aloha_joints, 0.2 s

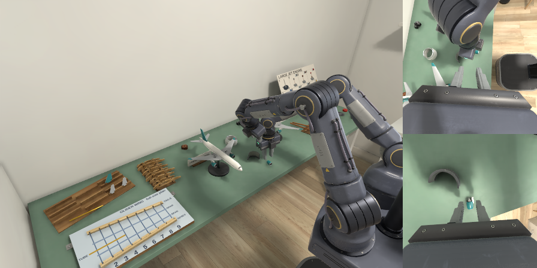R joints -19 58 -4 77 -27 58 51, 540 -81 48, -4 -14 -99, -29 -95 14, 29. L joints -28 37 -25 87 32 56 72, 536 40 214, 10 -53 -84, -98 7 -17, 29. Torso joints 511. Base. Camera -43 858 848, 65 -55 -53, -65 -76 -1
[-0.489, 0.643, -0.444, 1.510, 0.564, 0.973, 1.262, 0.26, -0.329, 1.018, -0.068, 1.345, -0.469, 1.019, 0.890, 0.26, 0.511, 0.000, 0.000, 0.000]

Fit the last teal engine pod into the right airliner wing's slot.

[-0.489, 0.643, -0.444, 1.510, 0.564, 0.973, 1.262, 0.26, -0.326, 1.028, -0.068, 1.347, -0.473, 1.006, 0.885, 0.26, 0.511, 0.000, 0.000, 0.000]
